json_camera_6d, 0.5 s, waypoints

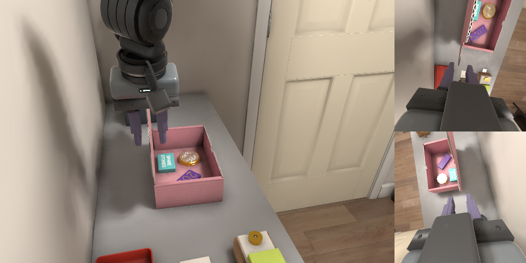R -139 -153 821, 10 99 -7, -99 9 -14, 30. L -80 5 509, -3 74 67, 99 -9 14, 30. Camera 497, 0 -85 -52
{"right": {"position": [-0.139, -0.153, 0.821], "rotation": [0.133, -0.082, -0.988, -0.986, 0.086, -0.140], "gripper": 0.030}, "left": {"position": [-0.080, 0.005, 0.509], "rotation": [-0.165, -0.669, 0.724, 0.986, -0.088, 0.144], "gripper": 0.030}}

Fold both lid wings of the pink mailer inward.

{"right": {"position": [-0.137, -0.126, 0.819], "rotation": [0.134, -0.082, -0.988, -0.986, 0.085, -0.141], "gripper": 0.030}, "left": {"position": [-0.082, 0.025, 0.526], "rotation": [-0.162, -0.669, 0.725, 0.986, -0.086, 0.142], "gripper": 0.030}}
